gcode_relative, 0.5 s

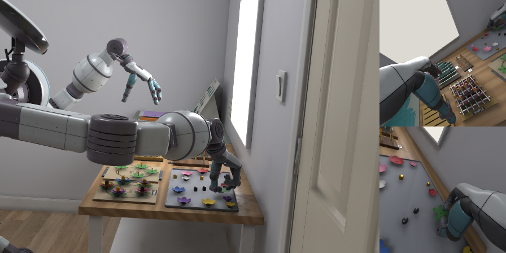R 864 78 18, -1 0 -100, 78 62 0, 12, tips 24 34 133, 26 79 135, 9 54 89. L 501 623 242, 0 0 -100, -100 0 0, 119, tips 21 14 152, 30 -130 154, 6 -130 154. Camera 742 -1548 538, -1 98 -18, 100 2 7

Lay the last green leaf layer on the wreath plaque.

T1 G91 G1 X-61.3 Y23.3 Z29.0 A0.1 B-0.1 C-0.5 S11.1
